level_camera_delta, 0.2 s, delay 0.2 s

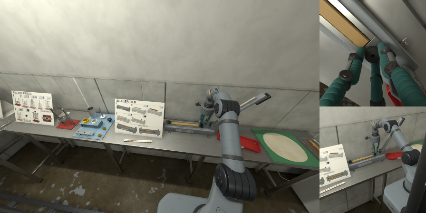R 358 684 612, 0 100 -1, 18 1 98, 28. Camera 775, 0 63 78, 100 0 0

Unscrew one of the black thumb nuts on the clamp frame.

R500499500500391501493
